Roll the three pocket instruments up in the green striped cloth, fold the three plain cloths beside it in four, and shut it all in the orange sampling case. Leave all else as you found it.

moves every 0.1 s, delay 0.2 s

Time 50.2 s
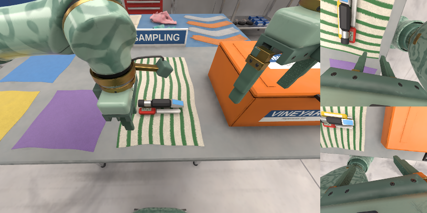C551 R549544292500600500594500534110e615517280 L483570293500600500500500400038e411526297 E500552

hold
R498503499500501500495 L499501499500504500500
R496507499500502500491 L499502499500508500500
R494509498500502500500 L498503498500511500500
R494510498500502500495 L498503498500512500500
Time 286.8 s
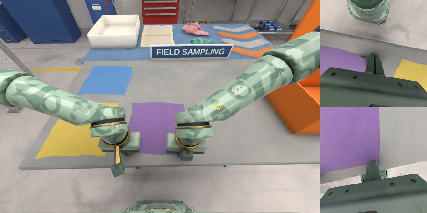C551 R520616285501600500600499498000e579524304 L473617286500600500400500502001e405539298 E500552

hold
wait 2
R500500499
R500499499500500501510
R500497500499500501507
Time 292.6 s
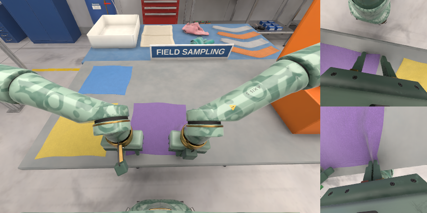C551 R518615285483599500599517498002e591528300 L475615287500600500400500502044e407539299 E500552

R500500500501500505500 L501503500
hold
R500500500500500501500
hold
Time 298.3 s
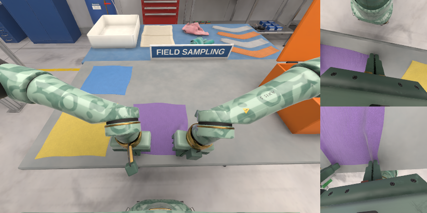C551 R518615285474597500597526498002e596530298 L481617287500600500400500502002e412541301 E500552

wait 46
L500501500
hold
hold
hold
hold
R500494503499500499500 L500494503499500499500
R500488506498499497500 L500486506498500497500
R500483509497499496500 L500480509498500496500
R500481511497500495500 L500478511497500495500
R500480513497500495500 L501478513496500495500
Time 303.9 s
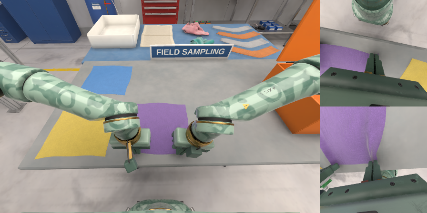C551 R518612287477597498597523499002e595526298 L481613288503600498400503502002e409538300 E500552

R500480514496499496500 L500478514496500496500
R500479517495499497500 L500478517495501497500
R500477520494499497500 L501477520494501498500
R500480521493499497500 L501480522493501499500
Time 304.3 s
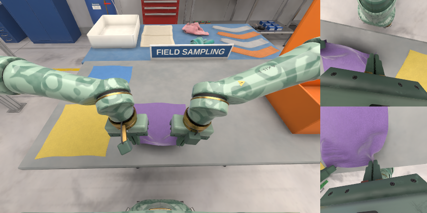C551 R518603293483598493599517498002e594520297 L481604294509599492400509502002e404534297 E500552

R501483523492499497500 L500484523493501499500
R501488525492499498500 L501488525492501499500
R501491526492499500500 L501491526492501499500
R501494527491498500500 L501493527491501500500
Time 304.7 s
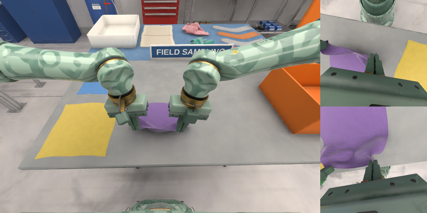C551 R518595303487598482599512498002e592517298 L481596304511598482401512502002e405531298 E500552

R501496528492498500500 L501495527492501500500
R501499528492499500500 L501499527492501500500
R501503526493500500500 L500503527493501501500
R501508526493499500500 L500508527494500501500
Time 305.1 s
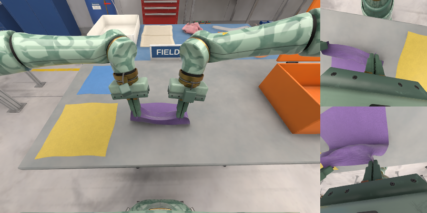C551 R519593314488594470599512499002e586520300 L482593315511594469401513502002e412531301 E500552

R501512527494499500500 L501512526494500500500
R500514525495499500500 L500515524495501500500
R500516523496500500500 L500516522496501500500
R501517520498500500500 L500516520497500500500
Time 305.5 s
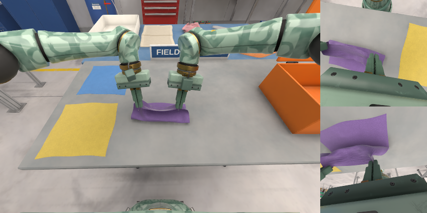C551 R519597326488591459599512498002e577526304 L482597327511591459401512502002e422534304 E500552

R501518519498500500500 L500517519498500500500
R501518518 L500519517498500501500
R500519517499499500500 L500520516
R501518514499499500500 L500518514499500500500
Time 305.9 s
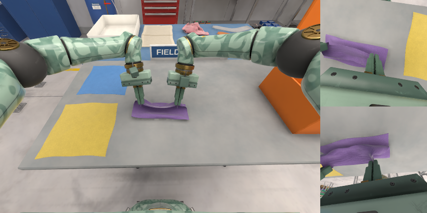C551 R519604335488588455599513498002e568534306 L482604335510589455401513502002e433539306 E500552

R500515511499500500500 L500515512499500500500
R500508507 L500508507
L501502502
hold
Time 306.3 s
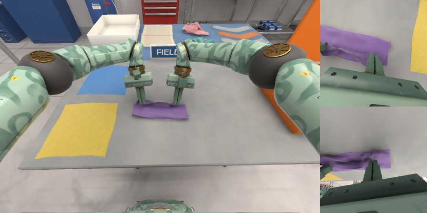C551 R519611340488588453599513498002e560541306 L482612341510587452401512501002e442544306 E500552

hold
hold
R500491497 L500491497501500500500
R500482494502500500500 L499482494503500500500
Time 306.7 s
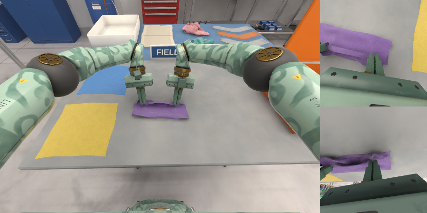C551 R519612341488588454599513498002e560541306 L482612341510588453401512501002e442544306 E500552

R500475491503500500500 L499475492504500500500
R500473490503501500500 L499473490503500500500
R500471490504501500500 L500471490503499500500
R500470489504500500500 L500470489504499500500
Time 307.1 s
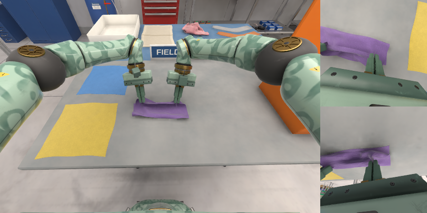C551 R519604338488589456599513499002e568532306 L482604339510589456401512502002e433537306 E500552

R499469488504500500500 L500469488504500499500
R499469487504501500500 L499469487504500499500
R500470486504501500500 L499470486504499500500
R500470485504500500500e514475491 L500470485504499500500
